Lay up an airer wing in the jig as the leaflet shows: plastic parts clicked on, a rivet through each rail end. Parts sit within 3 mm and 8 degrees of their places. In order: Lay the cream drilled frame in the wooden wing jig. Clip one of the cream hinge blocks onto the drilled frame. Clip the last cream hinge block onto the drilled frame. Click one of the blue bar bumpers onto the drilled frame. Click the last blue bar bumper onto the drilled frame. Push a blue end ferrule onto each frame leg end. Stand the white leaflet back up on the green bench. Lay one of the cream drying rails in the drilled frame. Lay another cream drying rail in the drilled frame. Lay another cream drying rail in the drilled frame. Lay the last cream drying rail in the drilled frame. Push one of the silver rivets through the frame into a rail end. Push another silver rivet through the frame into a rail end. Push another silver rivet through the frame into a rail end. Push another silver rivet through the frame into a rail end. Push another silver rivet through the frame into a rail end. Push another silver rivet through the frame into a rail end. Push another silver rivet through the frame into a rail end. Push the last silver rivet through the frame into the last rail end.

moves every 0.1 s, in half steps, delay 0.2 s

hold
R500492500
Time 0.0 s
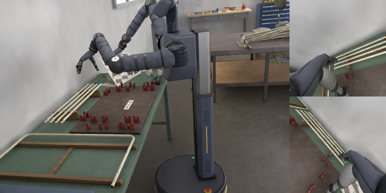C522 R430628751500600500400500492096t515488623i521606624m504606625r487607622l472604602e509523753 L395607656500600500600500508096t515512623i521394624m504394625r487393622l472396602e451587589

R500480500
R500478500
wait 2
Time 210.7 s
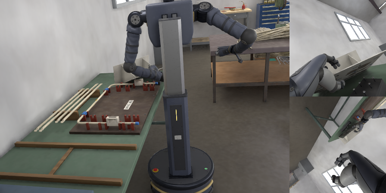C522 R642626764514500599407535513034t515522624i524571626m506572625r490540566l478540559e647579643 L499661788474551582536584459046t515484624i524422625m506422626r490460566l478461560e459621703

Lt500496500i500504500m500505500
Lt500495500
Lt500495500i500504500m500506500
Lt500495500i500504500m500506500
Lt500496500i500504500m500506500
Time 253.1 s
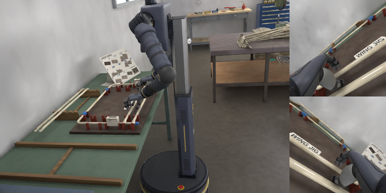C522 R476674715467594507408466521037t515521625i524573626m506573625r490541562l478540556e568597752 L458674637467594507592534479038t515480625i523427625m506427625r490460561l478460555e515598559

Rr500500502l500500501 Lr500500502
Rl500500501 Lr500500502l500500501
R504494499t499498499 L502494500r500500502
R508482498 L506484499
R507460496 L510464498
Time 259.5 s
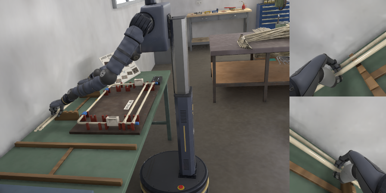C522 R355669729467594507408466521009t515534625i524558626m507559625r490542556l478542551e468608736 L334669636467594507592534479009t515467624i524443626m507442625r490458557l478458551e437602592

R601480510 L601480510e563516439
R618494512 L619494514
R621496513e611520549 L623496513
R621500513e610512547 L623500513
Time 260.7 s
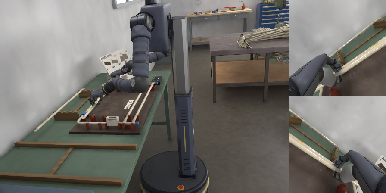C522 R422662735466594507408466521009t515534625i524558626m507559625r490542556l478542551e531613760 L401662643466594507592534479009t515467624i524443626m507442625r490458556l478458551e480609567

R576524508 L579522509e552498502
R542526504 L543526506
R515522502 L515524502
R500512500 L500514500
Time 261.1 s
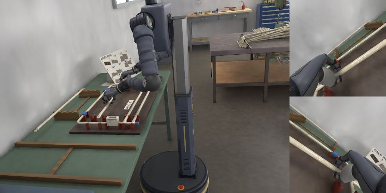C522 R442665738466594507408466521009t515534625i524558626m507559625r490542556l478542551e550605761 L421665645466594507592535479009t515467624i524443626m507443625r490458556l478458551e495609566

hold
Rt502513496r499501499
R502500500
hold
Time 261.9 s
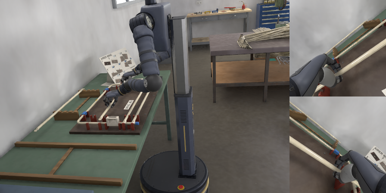C522 R442669738467594507408466521009t515534625i524558626m507559625r490543556l478542551e551605759 L422669645467594507592534479009t515467624i524443626m507443625r490458556l478458551e497610567

R499508496 L499510496
R500502492 L498504492
R499506494 L499502494
R500512498 L500504498
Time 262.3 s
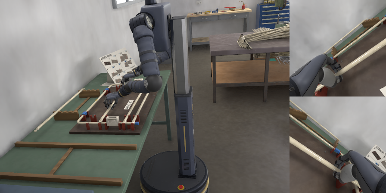C522 R442671738467594507408466521009t515534625i524558626m507559625r490543556l478542551e551606758 L421672645466594507592534479009t515467624i524443626m507443625r490458556l478458551e497611568

R500512500 L500506500
R500510502 L500508502
R500506502 L500508502
R500504502
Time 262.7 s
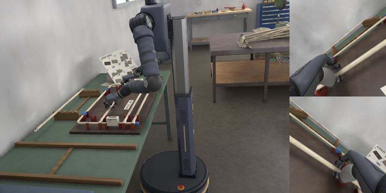C522 R442674738467594507408466521009t515535625i524558626m507559625r490543556l478542551e551607756 L421673645467594507592534479009t515467624i524443626m507443625r490458556l478458551e497611569

hold
hold
Rt502510497i499494498m499496498 Lt502491497i499505498m499504498r500499500
Rt501503499i500498499m500499499 Lt501497499i500502499m500502499
Rt500499500i500501500m500501500 Lt500501500i500499500m500499500r500501500
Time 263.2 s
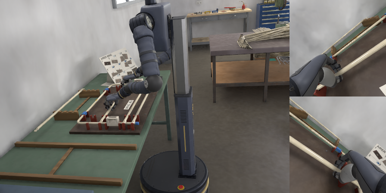C522 R442674738467594507408466521009t515535625i524558626m507559625r490543556l478542551e551607756 L421674645467594507592534479009t515467624i524443626m507443625r490458556l478458551e497611569

Rt500498500i500502500m500502500 Lt500502500i500498500m500498500r500501500
Rt500497500i499503500m500503500 Lt500503500i500496500m500496500
Rt500496500i500504500m500504500 Lt500504500i500495500m500495500
Rt500489499i500512499m500511500r500498504l500499504 Lt500511500i500487500m500488500r500500503l501502502
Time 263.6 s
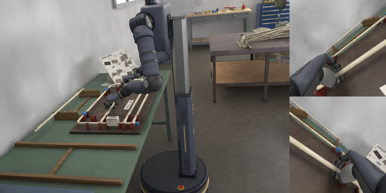C522 R442674738467594507408466521012t515533625i524559626m506560625r490543556l478542551e551607756 L421674645467594507592534479012t515469625i524442626m507441625r490459556l478458551e497611569

Rt500489499i500513499m500511500r500499504l500499503 Li499487500m500488500r500501503l500501503
Rt500492500i500509500r500498507l501498506 Lt500506500i499491500r500501507l501502506
Rl500499503 Ll500500504
Rr500500503l500500503 Ll500500502
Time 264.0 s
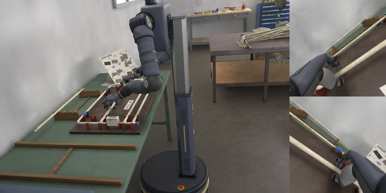C522 R442674738467594507408466521031t515524624i524570625m506570625r490541559l478541553e551607756 L421674645467594507592534479033t515478625i524430626m507430625r490459558l478460553e497611569

Rr500500502l500500502 Lr500500502l500500502
Rr500500502 Lr500500502
Lr500500502
R501498498r500500502l501500501 L502498500l500500501
R503488497 L504490499
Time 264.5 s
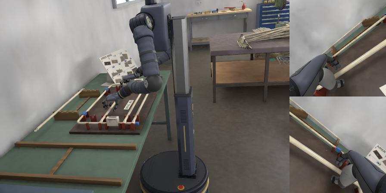C522 R442674738467594507408466521038t515520625i524573626m506573625r490541565l478540558e551607756 L421674645467594507592534479038t515480625i523427626m507427625r490460565l478460558e497611569

R508474498 L508476498
R511450495e509478529 L511450495l501501501
R504432493 L504430491e493480471
R462434487500500502500 L462432487500500502500e465484474
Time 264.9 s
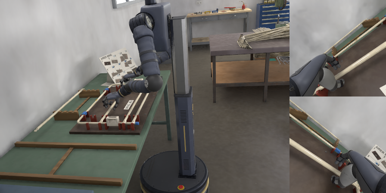C522 R443670737467594507408466521038t515520625i524573626m506573625r490541566l479540559e552606757 L422670645467594507592534479038t515480625i523427626m507427625r490460566l478460559e498610568

R415446482 L416446484501500504500e438492482
R386456481501500504500 L386458481e423494490
R378462481 L378464481500500502500e418492493
R380464480501500504500 L380464480501500504500e419490497
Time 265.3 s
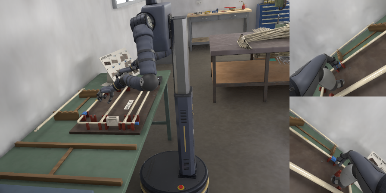C522 R429656734465593508409464521038t515520625i524573626m506573625r490541566l479540559e540609762 L409656641465593508591536480038t515480625i523427626m507427625r490460566l479461560e487607562

R384462479 L384464479501500504500e421486499
R386462481501498504500 L384462479501500504500e422484503
R382462482501498504500 L382462480501500504500e425482506
R380466482501500504500 L382464482501500504500e426480510
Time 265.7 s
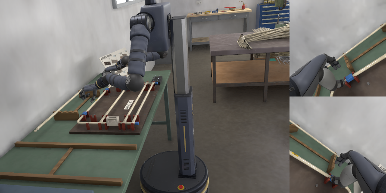C522 R407649730463593508410462520038t515520625i524573626m506573625r490541566l479540559e522615759 L386649637463593508590538480038t515480625i523427626m507427625r490460566l479461560e474605562

R382464480499500504500 L382466482501500504500e429478513
R388464480499500504500 L388466480501500504500e432478517
R397466482501500504500 L397466482501500506500e439480519
R423476488501500504500 L425474488e454484515
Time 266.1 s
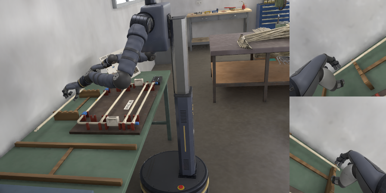C522 R381642726461592508411460520038t515520625i524573626m506573625r490541566l479540559e498616753 L361642633461592509589540480038t515480625i523427626m507427625r490460566l479461560e458601564

R453484493 L453484493e470490512
R481494498 L479492497e487496505
Le497498503
R502500501
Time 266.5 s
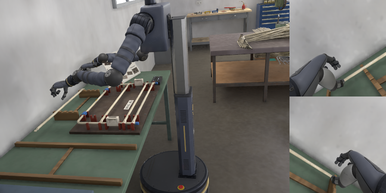C522 R366637724459591509411458520038t515520625i524573626m506573625r490541566l479540559e483613747 L346637631459591509589542480038t515480625i523427626m507427625r490460566l479461560e447597567

hold
hold
hold
hold
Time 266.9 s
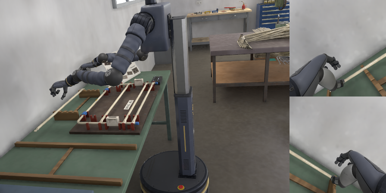C522 R366637724459591509411458520038t515520625i524573626m506573625r490541566l479540559e482612747 L346637631459591509588542480038t515480625i523427626m507427625r490460566l479461560e447597568

R500502502
hold
R500500500
hold
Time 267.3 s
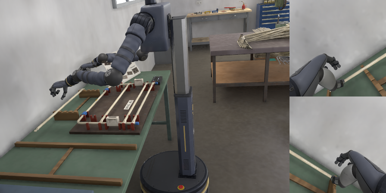C522 R366637724459591509411458520038t515520625i524573626m506573625r490541566l479540559e482613747 L346637631459591509588542480038t515480625i523427626m507427625r490460566l479461560e447597568

hold
R500504500 L500504500
R500518500e501518498 L500518500e500518500
R500536500e501536498 L500536500e500536500
R500548500e502546500 L500548500e502546500
R500548500e502544500 L500550500e502546501
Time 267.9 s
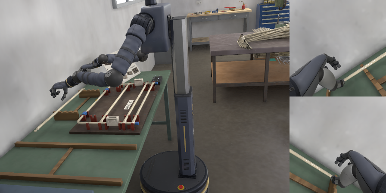C522 R366640724459591509411458520038t515520625i524573626m506573625r490541566l479540559e482614747 L346640631459591509588542480038t515480625i523427626m507427625r490460566l479461560e447598568

R500546500e502542500 L500546500e502544501
R500534500e499540502 L500532500e500538498
Re497528503 L500514500e497524495
Le497508497
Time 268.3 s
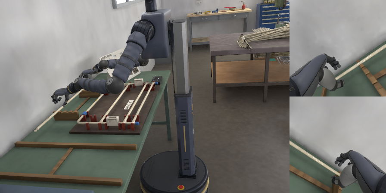C522 R366650724459591509411458520038t515520625i524573626m506573625r490541566l479540559e482623746 L346650631459591509588542480038t515480625i523427626m507427625r490460566l479461560e447608568

hold
hold
R502502500
R498502500 L498502500
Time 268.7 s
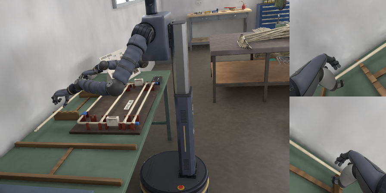C522 R366651724459591509411458520038t515520625i524573626m506573625r490541566l479540559e482627747 L346651631459591509588542480038t515480625i523427626m507427625r490460566l479461560e447611567

R477506506 L477508506
R449514511 L451516512500498500500
R428536516 L430538517
R420558518500500502500 L422558519
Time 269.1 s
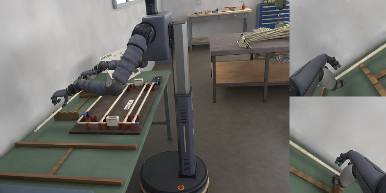C522 R363652725459591509411458520038t515520625i524573626m506573625r490541566l479540559e480626746 L342652632459591509588542480038t515480625i523427626m507427625r490460566l479461560e446611569

R437560513 L440560515
R465548507 L465548509
R488526503 L488528501
R500508500500500500500
